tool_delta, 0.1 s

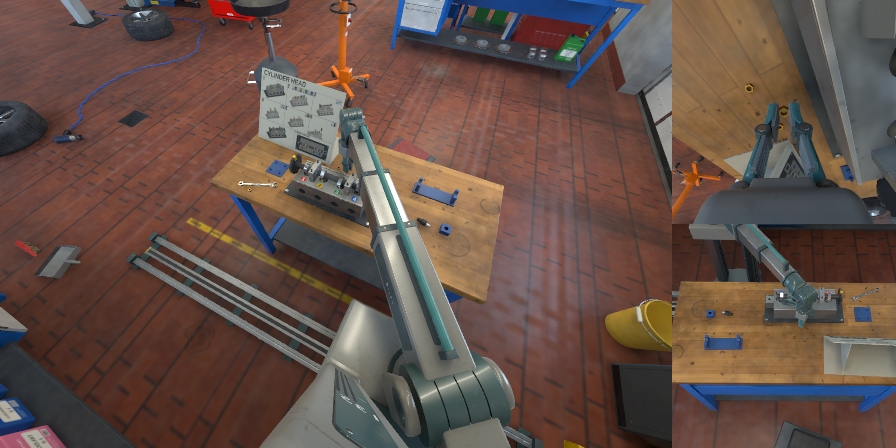R 51 707 687, 0 100 0, -76 0 -65, 12. Base. Head 27 60. Camera 777, 0 87 50, 100 0 0

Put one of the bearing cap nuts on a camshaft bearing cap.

R523515456500500447494 B500500500 E500500
